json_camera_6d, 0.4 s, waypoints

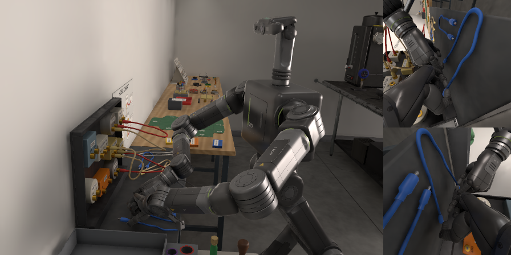R -200 296 1284, -71 56 42, -33 26 -91, 15, tips 17 25 106, 18 65 107, 6 44 74, -10 40 66, -22 39 59. L -215 320 1172, -75 62 23, -4 29 -95, 0, tips 17 -37 106, 20 -56 108, 7 -45 63, -10 -43 56, -22 -42 51. Base. Camera 1513, 4 -95 -29
{"right": {"position": [-0.200, 0.296, 1.284], "rotation": [0.624, 0.782, 0.001, -0.331, 0.265, -0.906], "gripper": 0.015, "thumb": [0.017, 0.025, 0.106], "index": [0.018, 0.065, 0.107], "middle": [0.006, 0.044, 0.074], "ring": [-0.010, 0.040, 0.066], "little": [-0.022, 0.039, 0.059]}, "left": {"position": [-0.215, 0.320, 1.172], "rotation": [0.660, 0.726, 0.194, -0.043, 0.294, -0.955], "gripper": 0.000, "thumb": [0.017, -0.037, 0.106], "index": [0.020, -0.056, 0.108], "middle": [0.007, -0.045, 0.063], "ring": [-0.010, -0.043, 0.056], "little": [-0.022, -0.042, 0.051]}, "base": [0.000, 0.000, 0.000]}

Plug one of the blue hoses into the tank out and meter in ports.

{"right": {"position": [-0.200, 0.305, 1.287], "rotation": [0.584, 0.808, -0.082, -0.454, 0.241, -0.858], "gripper": 0.007, "thumb": [0.018, 0.031, 0.105], "index": [0.018, 0.059, 0.105], "middle": [0.006, 0.044, 0.073], "ring": [-0.010, 0.040, 0.065], "little": [-0.021, 0.039, 0.059]}, "left": {"position": [-0.215, 0.320, 1.173], "rotation": [0.667, 0.719, 0.195, -0.035, 0.292, -0.956], "gripper": 0.000, "thumb": [0.018, -0.045, 0.102], "index": [0.020, -0.048, 0.104], "middle": [0.007, -0.045, 0.063], "ring": [-0.011, -0.044, 0.055], "little": [-0.021, -0.041, 0.051]}, "base": [0.000, 0.000, 0.000]}
